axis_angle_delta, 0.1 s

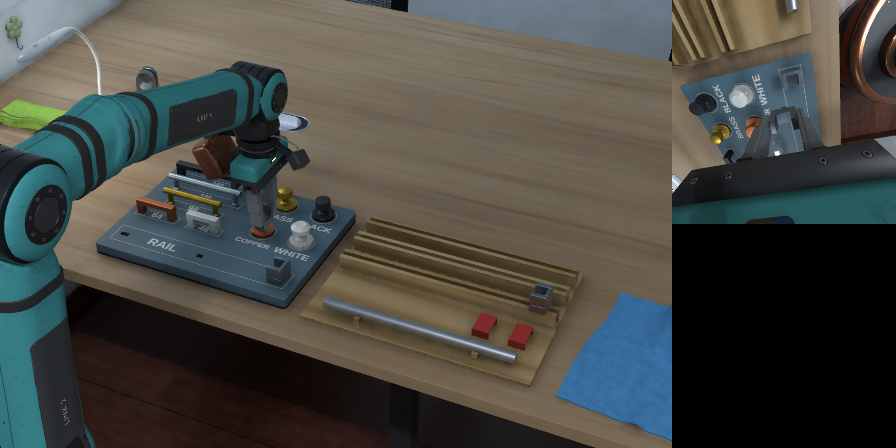R 609 -106 884, 0 -1 -100, -99 16 0, 35. Camera -801 -661 1935, 78 24 -58, 28 -96 -2

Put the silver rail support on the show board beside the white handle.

position: -0.2 7.0 -0.1; rotation: 0.99 -0.07 0.12 0.5; gripper: 2.5
